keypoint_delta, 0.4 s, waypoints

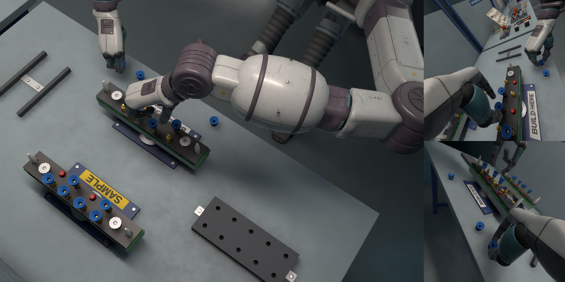R -253 1032 775, 0 100 1, -3 1 -100, 7, tips 21 38 152, 24 75 154, 9 55 79. L -132 909 522, 0 100 -2, 100 0 -6, 20, tips 21 -30 153, 23 -86 155, 9 -54 93. Base. Camera 1058, 2 89 45, 100 -2 0

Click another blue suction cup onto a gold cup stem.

R500500500498501492499501506t501508498i501493498m500500500 L500511500495500500504500499t500499500i499501500m500500500 B500500501
